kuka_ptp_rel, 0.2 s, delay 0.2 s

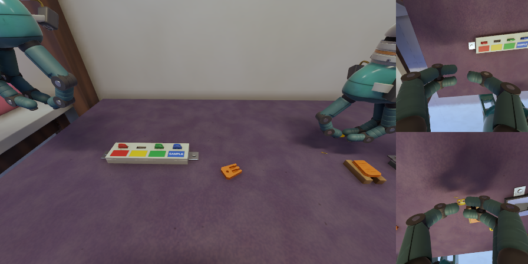R joints 57 68 -52 103 -102 86 -34, 447 -303 44, -1 1 -100, -19 -98 -1, 7, tips 0 -13 130, 12 13 131, -12 9 129. L joints 76 71 -63 115 -91 87 -40, 415 240 132, -1 0 -100, -18 -98 0, 16, tips 0 17 130, 12 -16 130, -12 -16 130. Torso joints 475. Base. Head 0 36. Camera 195 0 242, 81 0 -59, 0 -100 0

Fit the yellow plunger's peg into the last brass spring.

R: PTP_REL {A1 -0.61, A2 0.23, A3 -1.38, A4 0.45, A5 -0.51, A6 -1.93, A7 -15.96}
R: GRIP(0.0)
L: GRIP(16.4)
